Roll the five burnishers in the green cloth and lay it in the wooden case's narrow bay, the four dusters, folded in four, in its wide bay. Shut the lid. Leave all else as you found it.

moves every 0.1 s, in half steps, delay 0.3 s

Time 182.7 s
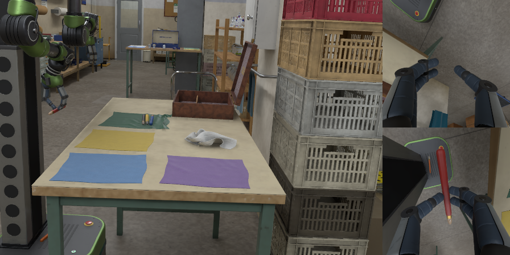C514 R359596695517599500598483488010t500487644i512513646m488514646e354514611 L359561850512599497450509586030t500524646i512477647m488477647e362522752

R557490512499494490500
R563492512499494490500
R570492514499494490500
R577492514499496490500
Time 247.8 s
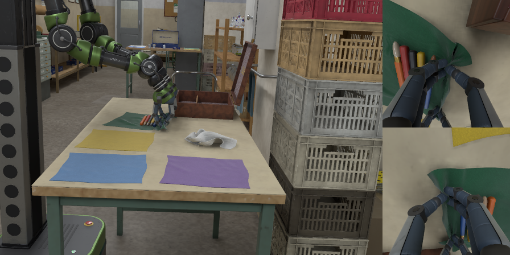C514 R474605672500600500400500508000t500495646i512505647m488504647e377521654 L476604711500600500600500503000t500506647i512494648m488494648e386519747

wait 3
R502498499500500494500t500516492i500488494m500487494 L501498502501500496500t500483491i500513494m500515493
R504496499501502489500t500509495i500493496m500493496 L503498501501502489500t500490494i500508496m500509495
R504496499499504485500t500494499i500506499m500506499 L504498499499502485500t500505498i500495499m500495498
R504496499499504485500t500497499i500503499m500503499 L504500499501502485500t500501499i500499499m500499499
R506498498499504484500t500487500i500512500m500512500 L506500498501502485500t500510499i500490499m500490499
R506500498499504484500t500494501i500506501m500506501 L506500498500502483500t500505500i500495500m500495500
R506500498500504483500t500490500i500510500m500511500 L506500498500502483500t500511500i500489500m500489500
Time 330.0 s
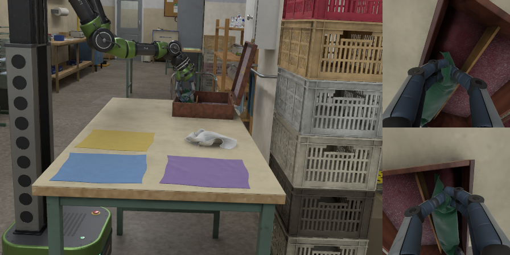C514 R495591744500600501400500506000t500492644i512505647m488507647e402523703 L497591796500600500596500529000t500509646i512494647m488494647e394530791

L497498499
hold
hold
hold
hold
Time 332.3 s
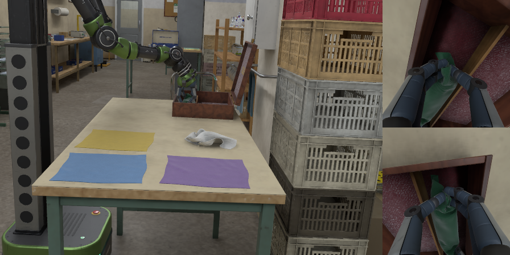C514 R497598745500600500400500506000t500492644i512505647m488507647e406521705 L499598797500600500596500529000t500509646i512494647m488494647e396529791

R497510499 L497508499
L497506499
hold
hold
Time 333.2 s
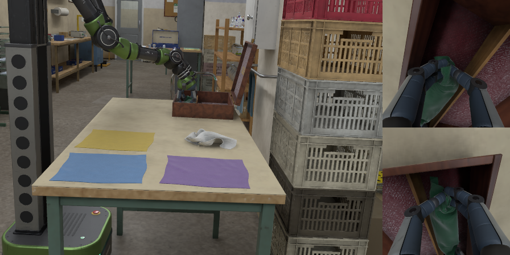C514 R497601745500600501400500506000t500492644i512505647m488507647e406520706 L499601797500600500596500529000t500509646i512494647m488494647e397529791

R497500499t500515493i500487494m500488494 Lt500482491i500514494m500514493
Rt500507497i500495497m500494497 L499498496t500491495i500506496m500506496
Rt500499500i500503499m500502499 Lt500500499i500498499m500498499
Rt500497501i500505500m500504500 Lt500503500i500496500m500496500
Rt500496501i500506500 Lt500503500i500495500m500496500
Rt500497501m500504501 Li500497500
R498498501t500496501i500504500m500506501 Lt500504500i500496500m500493500
Rm500507501 Lt500503500m500492500
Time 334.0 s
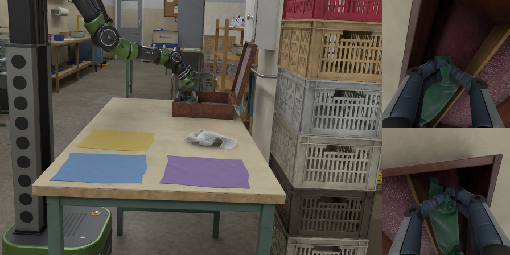C514 R497601745500600501400500506002t500490645i512508646m488509646e407520706 L499601796500600500596500529002t500511646i512491647m488492646e397529791

Rt500498500 Lt500502500i500498500
R498500501m500505501 Lt500501500i500499500m500492501
Rt500498499i500503500m500506500 L499500496t500502500i500497500m500491502
Rt500498500m500506501 L499500496500500500500
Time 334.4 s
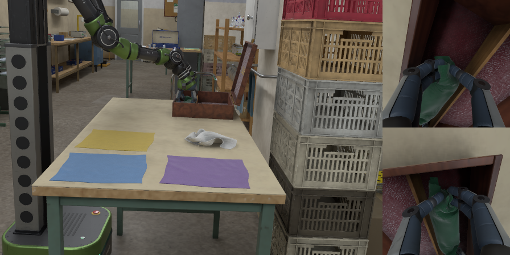C514 R497601745500600500400500506010t500486646i512513646m488513646e407520706 L499601797500600500596500529009t500514645i512487647m488489645e397529791

Lt500502500i500498500m500492502
Rt500498500i500502500m500505501 L499498496i500499500
R498496501t500498500i500502500m500505501 L499496496t500502500i500498500m500492502
R497496499 L500496500
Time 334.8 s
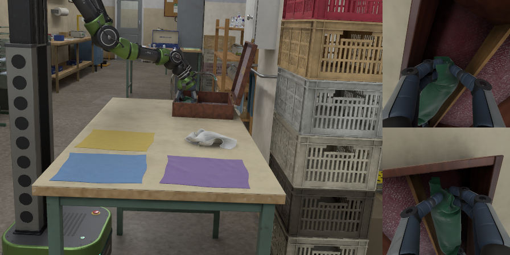C514 R497601745500600500400500506015t500484645i512515646m488517646e407520706 L499601797500600500596500529014t500516645i512485647m488484646e397529791

R498494494t500497500i500503500m500506500 L499492503t500503500i500497500m500490501
R497490491t500498500i500501500m500504500 L498490507t500501500i500499500m500493501
R495488487t500496500i500504500m500506500 L498486511t500504500i500496500m500491501
R495486485t500498500i500502500m500504500 L497486516t500502500i500498500m500496501
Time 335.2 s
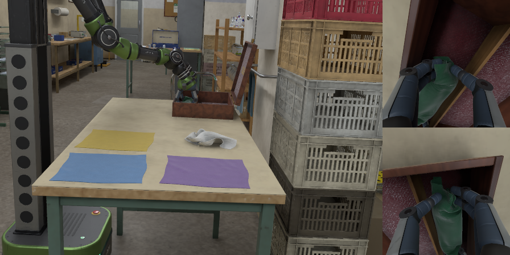C514 R497601745500600500400500506019t500482645i512517646m488520647e407520705 L500601797500600500596500529019t500518646i512483647m488481647e397529791

R497482484t500496500i500504500m500506500 L497482516t500504500i500496500m500501500
R497480486t500498500i500502500m500504500 L498478513t500502500i500498500m500505499
R497474491t500497500i500503500m500506500 L498474513t500504500i500496500m500503499
R497472491m500503500 L498472513t500501500i500499500m500503499
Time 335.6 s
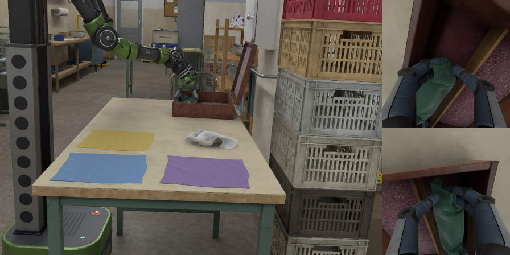C514 R497599743500600501400500506025t500479646i512520647m488523646e405521704 L500599799500600500596500529027t500521646i512480647m488473648e397529792

R497466492t500497500i500503500m500504500 L498468513t500503500i500497500m500499500
R497464492 L498466511
R496460495i500502500m500498500 L496462508
R494458496m500496500 L495458504500498500500m500499500
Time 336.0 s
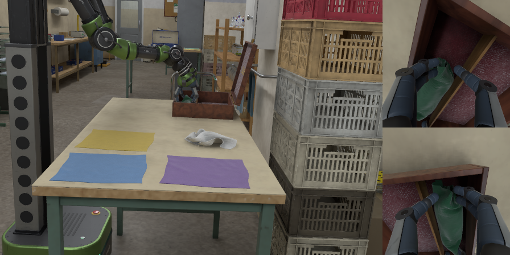C514 R497595741500600501400500506032t500476646i512523647m488528646e404522703 L500595801500600500596500529030t500524646i512477647m488477647e396529793

R490454497 L492454501500496500500i500499500
R488452496 L489450499501494502500
R486450496 L487450498501492502500
R486450496 L485450499501490502500
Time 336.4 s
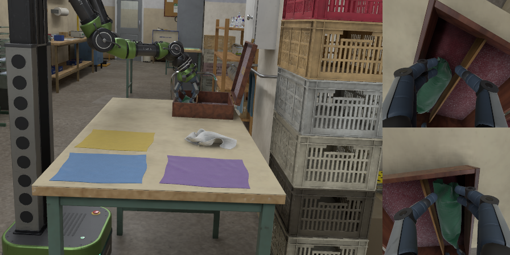C514 R497589741500600501400500506035t500474646i512525647m488527646e402523702 L499589803500600500596500529033t500526646i512476647m488476647e395530793

R486454496 L485454499500490500500
R486462496 L487460498500492500500
R490472497 L489472498500494500500
L493484498
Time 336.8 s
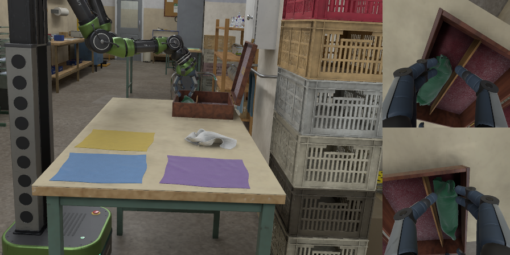C514 R495581740500600501400500506034t500474646i512525647m488525646e400525701 L498582803500600500594500534034t500526646i512475647m488475647e394530793

hold
R497496499 L497496499
hold
hold
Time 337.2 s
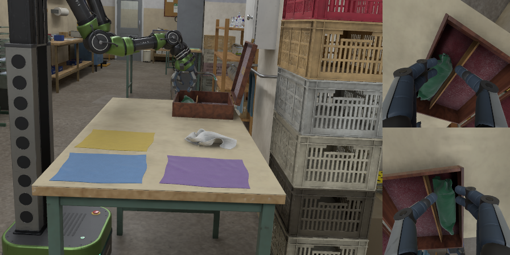C514 R494577740500600501400500506034t500474646i512525647m488525646e399525700 L496577803500600500593500537034t500526646i512475647m488475647e394530792

hold
hold
hold
L497496499
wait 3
R487494492t500499500i500501500 L485494486502502499500t500501500m500499500
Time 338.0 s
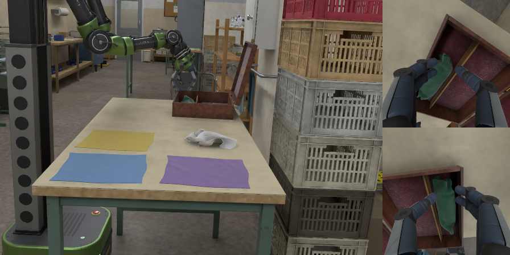C514 R494577740500600501400500506034t500474646i512525647m488525646e399525700 L496577803500600500593500537034t500526646i512475647m488475647e394530792

R473490484m500501500 L471490472502504499500t500502500i500499500m500498500
R457486474 L455486456500508500500
R447482468t500499500i500502500m500502500 L445482445500510500500i500498500
R437478464t500499500i500501500 L435480433500514500500
R431476460498502501500t500498500i500502500 L429478427500514500500t500501500i500498500m500499500
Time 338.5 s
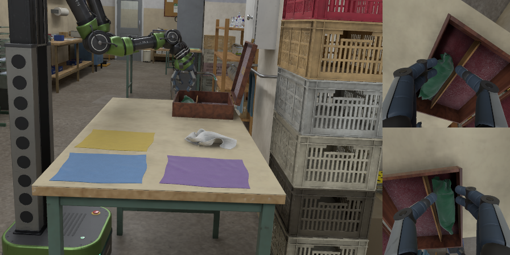C514 R492576739500600501400500506035t500473646i512526647m488526646e396527699 L494576800500600501593500535036t500527646i512475647m488474647e390531792

R424474456i500501500m500501500 L422476421500516500500
R421474455i500502500m500501500 L418474416500516500500t500502500m500498500
R416472453t500499500i500501500 L415472413498518501500t500501500
R416472453t500499500i500501500m500502500 L413472412498518501500t500501500i500499500
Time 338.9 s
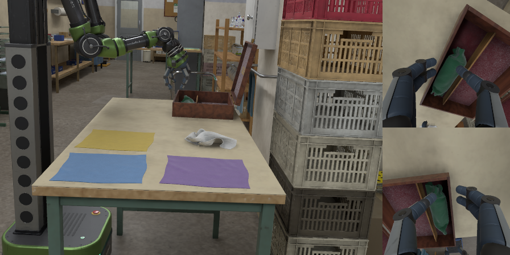C514 R482573733500600500400500506038t500472646i512527647m488527646e387531694 L484573790500600501596500529038t500528646i512473647m488473647e380534790

R416472453i500501500m500501500 L413472412499518503500t500501500
R419472454t500498500m500502500 L413474413501516502500i500498500m500499500
R421474455t500499500i500501500m500501500 L419476418500516500500t500501500
R424476458t500498500i500502500m500502500 L423476423500516500500t500502500m500498500
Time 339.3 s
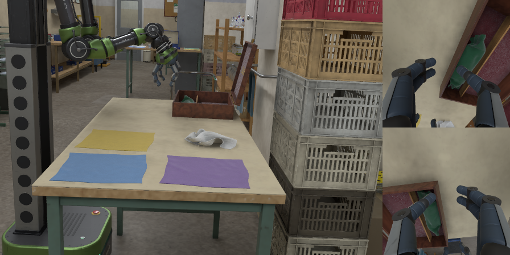C514 R469569726500600500400500507041t500471646i512528647m488528647e375534688 L470569776500600501598499519041t500529646i512472647m488472647e369535790

R432478462t500499500m500501500 L429478429498514501500
R438480466t500499500m500501500 L436480435498512501500i500499500
R448482471t500499500m500501500 L448484446498510501500
R458486476 L458488457499508503500
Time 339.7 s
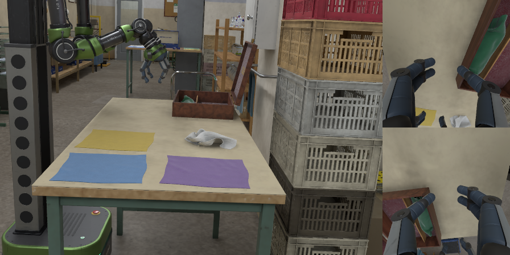C514 R456565719500600500400500507044t500469646i512530647m488530647e364535682 L457565763501600501599499510043t500531646i512470647m488470647e362535792

R474490486 L474490473
R485496493
L492498496500502500500
hold
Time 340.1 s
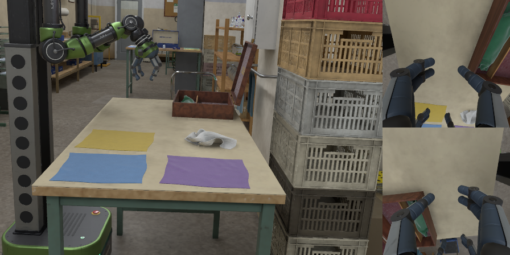C514 R448562715500600500400500507045t500468646i512530647m488531647e358535679 L449563755500600500600500505045t500532646i512470647m488470647e360535793

hold
hold
hold
hold
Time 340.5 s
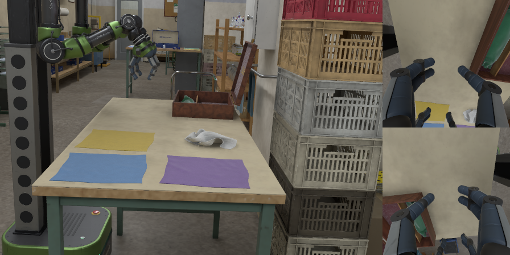C514 R447562714500600500400500507045t500468646i512530647m488531647e357535678 L448562754500600500600500504045t500532646i512470647m488470647e360535794

B500496500
B499488499
B498478498
B498469496
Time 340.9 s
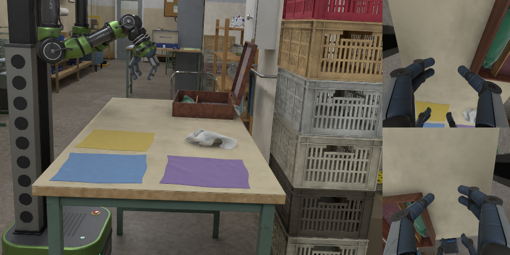C514 R447562714500600500400500507045t500468646i512530647m488531647e357535678 L448562754500600500600500504045t500532646i512470647m488470647e360535793

B498461496
B497453495
B496447495
B496443494
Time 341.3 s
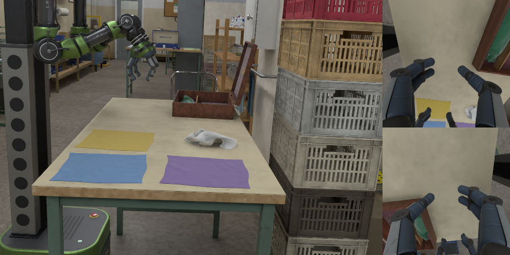C514 R446562701500600500400500508045t500468646i512530647m488531647e355535665 L447562740500600500600500503045t500532646i512470647m488470647e359535781

B496440494
B495437493
B495435493
B495434493
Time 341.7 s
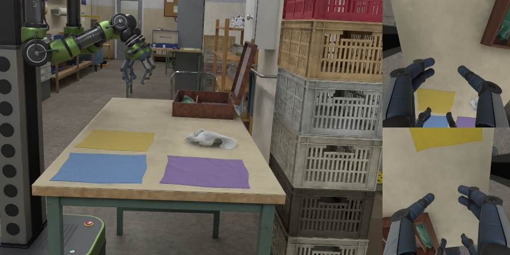C514 R443562674500600500400500509045t500468646i512530647m488531647e352535640 L445562714500600500600500501045t500532646i512470647m488470647e358535756

B495436494
B496439494
B496442494
B496447494
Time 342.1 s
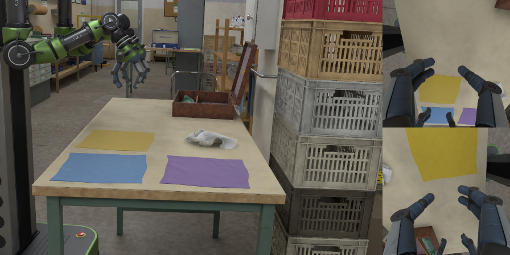C514 R439562643500600500401500511045t500468646i512530647m488531647e347535612 L441562683500600501600500499045t500532646i512470647m488470647e355535727

R499498504 B497453495
B498460496
B498468497
B498477497
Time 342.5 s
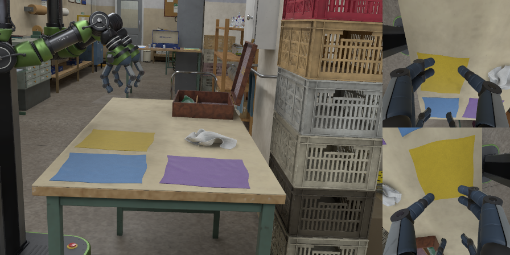C514 R435562617500600500401500513045t500468646i512530647m488531647e343535588 L438562657500600501600500497045t500532646i512470647m488470647e353535703

B499486498
B499494500
hold
hold
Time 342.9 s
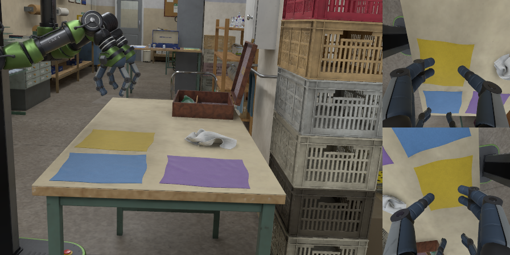C514 R433562606500600500401500514045t500468646i512530647m488531647e341535577 L437562645500600501600500496045t500532646i512470647m488470647e352535692

hold
L499498496
hold
hold
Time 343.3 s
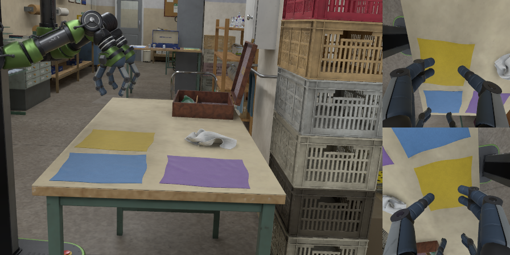C514 R433562607500600500401500514045t500468646i512530647m488531647e341535577 L437562646500600500600500497045t500532646i512470647m488470647e351535692

hold
hold
hold
R498510501 L498510501
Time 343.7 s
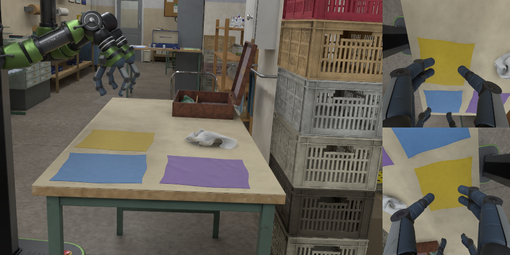C514 R433562606500600500401500514045t500468646i512530647m488531647e341535577 L437562645500600501600500497045t500532646i512470647m488470647e352535692

R499522498 L499522496
R499536496500498500500 L498536494
R501546496 L498546494
R501554497500496500500 L498554494
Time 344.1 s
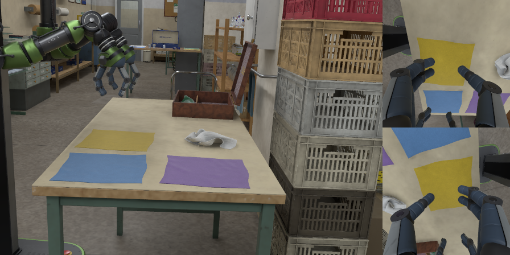C514 R433563606500600500401500514045t500468646i512530647m488531647e340535577 L437564646500600500600500497045t500532646i512470647m488470647e351535692

R501560497500496500500 L497560492
R501566497500496500500 L497566492
R502572495500496500500 L499570490
R502574495500496500500 L499572492
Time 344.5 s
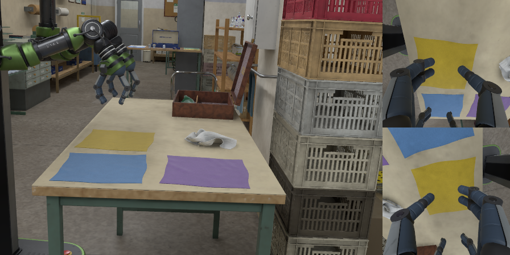C514 R434571606499600500401500512045t500468646i512530647m488531647e338535576 L437572645500600501600500497045t500532646i512470647m488470647e350535693

R502576495500496500500 L499574490498500501500
R502574495500496500500 L499574492
R501574496500496500500 L499574492
R501570496500496500500 L499570492
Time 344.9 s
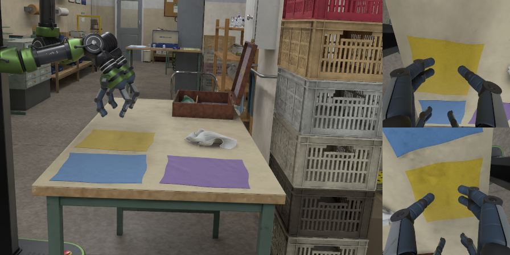C514 R434583605499600500400499510045t500468646i512530647m488531647e337535576 L437583643500600501600501497045t500532646i512470647m488470647e349535693

R501566496502496499500 L499566492
R501560496 L497560492
R501554496500496500500 L498552494
R501544497 L498544494
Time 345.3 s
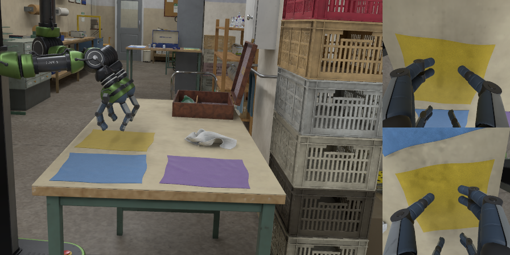C514 R435595604499600500400499508045t500468646i512530647m488531647e337535576 L437595642499600500600501497045t500532646i512470647m488470647e350535693

R501536497 L499534496
R499522498 L499522496500502500500
hold
hold
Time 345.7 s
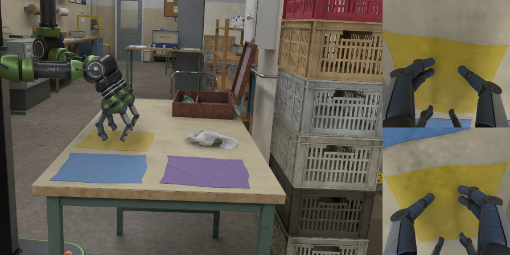C514 R435603603498600500400498506045t500468646i512530647m488531647e338535577 L437603641499600500600501497045t500532646i512470647m488470647e351535692

R498500501 L498500501500500500500
hold
hold
R498500501 L498500501
R498504501 L498502501
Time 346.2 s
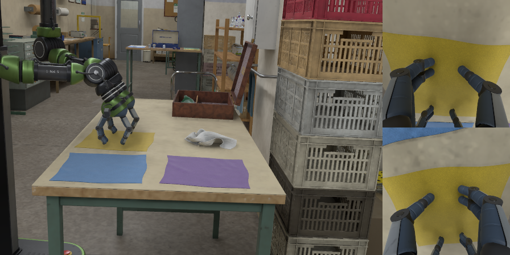C514 R435604603499600500400499506045t500468646i512530647m488531647e338535577 L437605640499600500600501496045t500532646i512470647m488470647e352535692

R498506501
R498506501 L498502501
R498506501 L498502501
R498506501 L498502501
R498508501 L498502501
R498508501 L498502501
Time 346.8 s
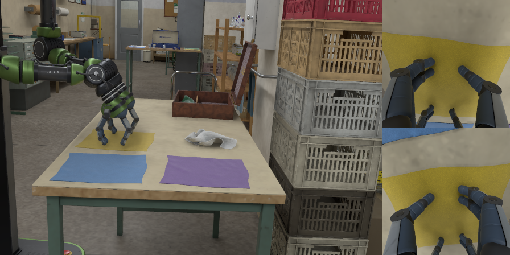C514 R435606603499600500400499506045t500468646i512530647m488531647e338535577 L437605641499600500600501496045t500532646i512470647m488470647e352535692

L498502501
L500504500
hold
Rt500499500
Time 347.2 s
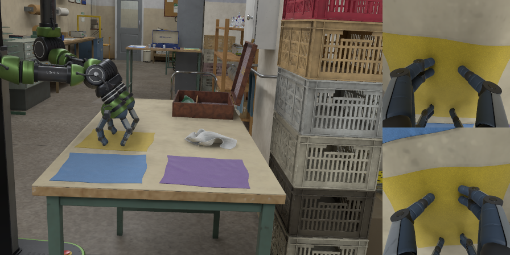C514 R436606603499600500400499506045t500469645i512531647m488531646e338535577 L437605641499600500600501496045t500532646i512470647m488470647e352535692

Lt500501500
hold
L498500501
Li500499500
hold
R497506499t500498501 L498502501t500501500
R497504499 L498504501
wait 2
